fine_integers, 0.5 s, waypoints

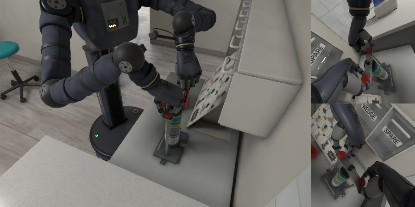R 601 -164 250, 0 -1 -100, 71 71 -1, 10, tips 15 29 124, 15 64 125, 7 44 66, -10 40 58, -21 40 52. L 556 -51 252, 0 1 -100, -80 60 1, 10, tips 17 -29 124, 15 -64 126, 7 -44 66, -10 -41 58, -21 -41 53. Camera 865 -474 661, -53 51 -68, 69 72 0
60119,-16367,25023,-12016,-29018,93,977,1505,2932,12427,1501,6449,12530,673,4369,6571,-957,4044,5782,-2130,4015,5234,55563,-5135,25177,-14083,28008,141,969,1666,-2931,12412,1487,-6430,12584,672,-4368,6606,-975,-4093,5840,-2148,-4084,5276

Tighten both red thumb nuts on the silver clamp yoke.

60099,-16350,25081,-14534,-27842,106,1300,1473,2620,12431,1515,6753,12525,676,4372,6564,-905,4091,5733,-2143,4036,5278,55506,-5057,25235,-11655,29153,86,1266,1662,-2637,12417,1479,-6731,12598,664,-4361,6550,-973,-4110,5901,-2120,-4101,5251
